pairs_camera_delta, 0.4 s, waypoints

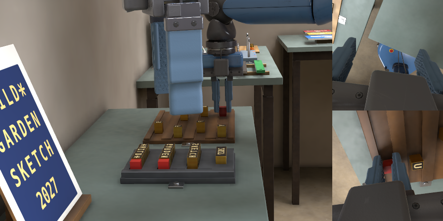R 130 -9 1261, 5 97 22, -99 2 13, 16. L 10 -20 529, 5 97 22, -14 -21 97, 94. Base. Camera 1125, -5 -97 -22

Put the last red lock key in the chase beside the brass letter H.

R: position x=-1 y=-10 z=-2 rotation rx=+0.0 ry=+0.0 rz=+0.1 grip=-16 | L: position x=+0 y=+0 z=+0 | base forward=+0 left=+0 turn_left=+0.0
